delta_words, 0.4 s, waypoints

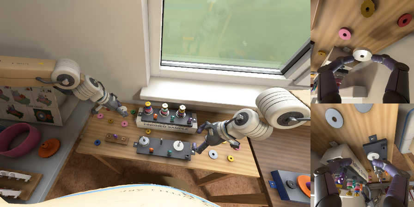R 171 511 206, -35 91 20, -49 0 -87, 46, tips 0 -32 130, 0 31 131. L -161 523 364, 33 91 24, -59 0 80, 38, tips 0 29 130, 0 -26 131. Base. Camera 583, 0 79 61, 100 0 0

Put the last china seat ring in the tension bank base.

R right 80 down 22 away 24 tipaway 0 open 1t500500500i500501500 L right 64 up 23 near 78 cw 11 close 14t500482491i500529483 B501500500
